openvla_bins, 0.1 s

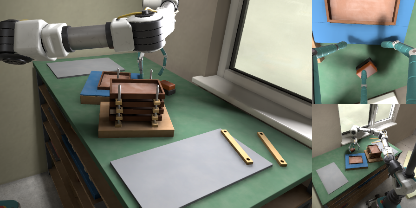R -38 -140 1175, -8 89 45, 41 -38 83, 96, tips 0 -54 200, 47 27 199, -47 27 200. Base. Camera 1290, 8 -89 -44

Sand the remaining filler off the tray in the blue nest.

143 129 134 127 140 133 134 128 130 128 125 127 128 130 127 128 128 128 128
